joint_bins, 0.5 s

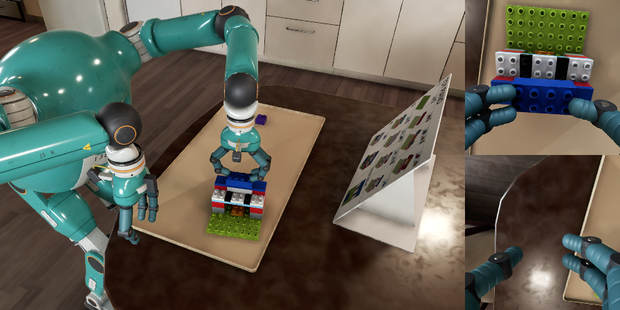R joints 131 91 -85 118 108 -91 -49, 454 -272 154, 0 -1 -100, -24 97 -1, 41, tips 0 -29 145, 12 29 147, -12 29 147. L joints 137 38 -93 78 -70 83 -98, 550 -13 113, 0 1 -100, -96 -26 0, 48, tips 0 33 131, 12 -32 132, -12 -32 132. Torso joints 326. Base. Camera 832 -648 722, -34 71 -62, 90 43 0

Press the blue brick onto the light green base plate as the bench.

128 128 128 128 128 128 128 83 128 128 128 128 128 128 128 128 128 113 73 127 64 120 124 112 67 128 128 128 128 128 128 128 128 128 128 128 128 128
